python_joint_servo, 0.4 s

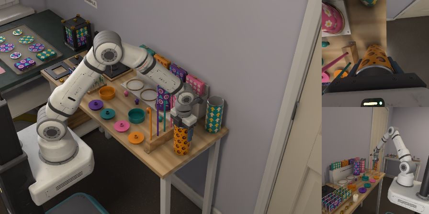R joints 33 32 105 0 43 -33, 502 -286 101, 1 0 -100, 0 -100 0, 71. Torso joints 429. Base. Camera -421 -1155 1359, 51 56 -66, 74 -67 0
arm.servo_j([0.575, 0.558, 1.829, 0.001, 0.748, -0.578])
arm.gripper.move(0.071)
torso.move(0.429)
base.move(0.000, 0.000, 0.000)

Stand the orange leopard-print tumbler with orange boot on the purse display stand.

arm.servo_j([0.574, 0.545, 1.826, 0.002, 0.764, -0.579])
arm.gripper.move(0.061)
